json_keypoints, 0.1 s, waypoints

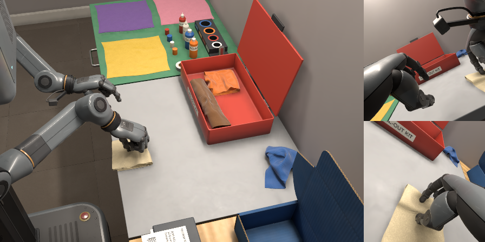R 387 -35 18, 0 -1 -100, 96 -29 0, 13, tips 16 27 123, 25 68 125, 6 44 74, -13 40 65. L 348 139 75, 61 -29 -74, -76 3 -64, 20, tips 17 -21 124, 26 -72 125, 6 -44 75, -13 -40 66. Base. Camera 300 -844 971, 20 67 -72, 96 -28 1
{"right": {"points": [387.8, -34.5, 138.4, 371.7, -30.7, 18.4, 403.0, -40.0, 18.4], "thumb": [16.5, 26.9, 123.3], "index": [25.5, 68.2, 124.6], "middle": [5.6, 43.8, 73.5], "ring": [-13.1, 40.3, 65.1]}, "left": {"points": [274.9, 173.1, 163.5, 332.8, 139.3, 61.9, 363.5, 138.1, 87.7], "thumb": [16.7, -21.1, 123.8], "index": [25.8, -71.5, 124.6], "middle": [5.6, -43.9, 74.6], "ring": [-13.1, -40.3, 66.3]}, "base": [0.0, 0.0, 0.000]}

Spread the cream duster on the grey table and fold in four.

{"right": {"points": [381.2, -27.2, 136.4, 363.9, -23.2, 16.5, 396.5, -30.9, 16.2], "thumb": [16.8, 26.4, 122.6], "index": [25.5, 68.9, 125.2], "middle": [5.6, 43.8, 73.7], "ring": [-13.2, 40.3, 64.9]}, "left": {"points": [275.4, 173.4, 163.4, 332.9, 139.5, 61.6, 363.9, 138.0, 87.7], "thumb": [16.8, -20.4, 123.6], "index": [25.5, -72.4, 125.5], "middle": [5.6, -43.3, 74.2], "ring": [-13.4, -39.7, 65.7]}}
